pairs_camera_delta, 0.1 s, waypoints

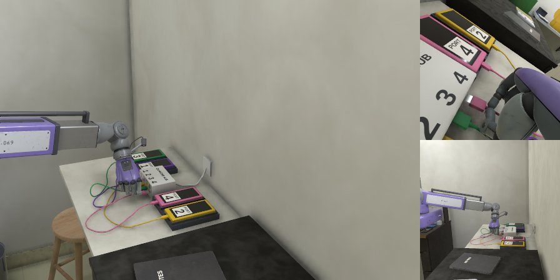R -252 193 1472, 7 90 43, 38 38 -85, 0, tips 17 40 104, 20 53 103, 7 33 72, -8 29 66, -17 31 58. Base. Camera 781, 3 -92 -39

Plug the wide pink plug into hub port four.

position x=+4 y=+0 z=+1 rotation rx=+0.3 ry=+0.2 rz=+0.0 thumb thumb_x=+0 thumb_y=+3 thumb_z=-2 index index_x=+1 index_y=-2 index_z=-2 middle middle_x=+0 middle_y=+0 middle_z=+1 ring ring_x=+0 ring_y=+0 ring_z=-2 little little_x=+1 little_y=+0 little_z=+1 | base forward=+0 left=+0 turn_left=+0.0
